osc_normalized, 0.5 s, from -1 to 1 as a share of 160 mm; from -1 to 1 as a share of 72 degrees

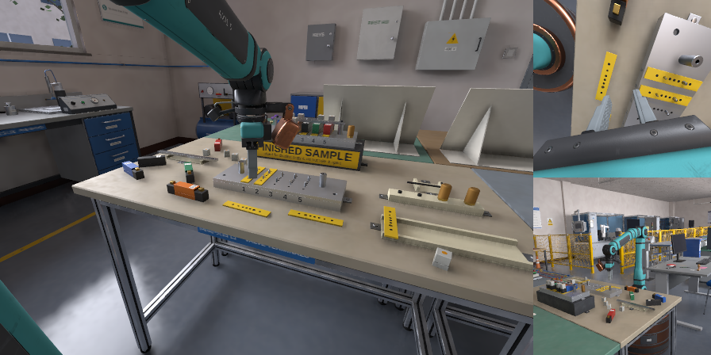R 525 54 889, 1 0 -100, 88 47 1, 39. Base. Camera 24 -192 1107, 85 35 -39, 38 -92 1

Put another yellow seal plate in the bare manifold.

[-0.210, -0.009, -0.214, -0.001, 0.003, -0.350, 0.30, 0.000, 0.000, 0.000]
